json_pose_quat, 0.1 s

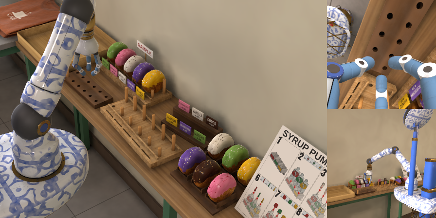R 425 331 124, 0 0 -100, 100 -6 0, 25, tips 0 -20 146, 18 10 146, -18 10 146. Base. Camera -319 -1092 1170, 49 62 -61, 80 -60 3
{"arm": {"position": [0.425, 0.331, 0.124], "rotation": [0.000, 0.728, 0.685, -0.002], "gripper": 0.025, "thumb": [0.000, -0.020, 0.146], "index": [0.018, 0.010, 0.146], "middle": [-0.018, 0.010, 0.146]}, "base": [0.000, 0.000, 0.000]}

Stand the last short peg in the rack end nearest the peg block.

{"arm": {"position": [0.420, 0.384, 0.123], "rotation": [-0.001, 0.728, 0.685, 0.001]}}
